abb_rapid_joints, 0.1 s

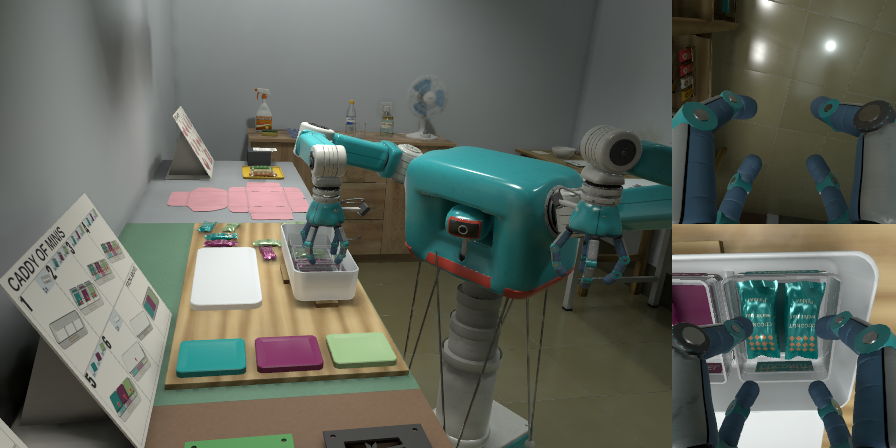R joints 106 36 -79 80 104 -90 49, 510 -64 889, 0 0 -100, 95 30 0, 64, tips 0 -39 123, 39 0 123, 0 38 123, -38 0 123. L joints 96 110 -65 116 -63 104 -116, 335 443 989, 0 0 -100, -85 -52 0, 57, tips 0 35 123, 35 0 123, 0 -35 123, -35 0 123. Torso joints 284. Base. Camera 1208 865 1323, -59 -75 -30, -80 60 5
T_ROB_R: MoveAbsJ [105.9,35.8,-78.6,80.3,103.8,-89.8,49.1], vmax, fine, tool0;
T_ROB_R: g_MoveTo 63.7;
T_ROB_R: Set_thumb [0.0,-38.8,123.2];
T_ROB_R: Set_index [38.9,0.0,123.4];
T_ROB_R: Set_middle [0.0,38.3,123.2];
T_ROB_R: Set_ring [-38.2,0.0,122.9];
T_ROB_L: MoveAbsJ [95.7,109.8,-64.5,116.3,-62.6,103.8,-115.8], vmax, fine, tool0;
T_ROB_L: g_MoveTo 56.6;
T_ROB_L: Set_thumb [0.0,34.9,123.1];
T_ROB_L: Set_index [35.0,0.0,123.0];
T_ROB_L: Set_middle [0.0,-35.1,122.9];
T_ROB_L: Set_ring [-35.3,0.0,123.4];
Set_torso [284.4];
Set_base [0.0,0.0,0.0];

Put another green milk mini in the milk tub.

T_ROB_R: MoveAbsJ [106.5,38.7,-79.5,82.5,105.1,-89.5,46.5], vmax, fine, tool0;
T_ROB_R: g_MoveTo 68.4;
T_ROB_R: Set_thumb [0.0,-42.8,123.2];
T_ROB_R: Set_index [42.9,0.0,123.4];
T_ROB_R: Set_middle [0.0,42.3,123.2];
T_ROB_R: Set_ring [-43.2,0.0,122.9];
T_ROB_L: MoveAbsJ [95.9,109.8,-64.4,116.3,-62.5,104.0,-115.6], vmax, fine, tool0;
T_ROB_L: g_MoveTo 56.5;
T_ROB_L: Set_thumb [0.0,34.4,123.1];
T_ROB_L: Set_index [35.1,0.0,123.0];
T_ROB_L: Set_middle [0.0,-35.5,123.7];
T_ROB_L: Set_ring [-34.9,0.0,123.3];
Set_torso [283.6];
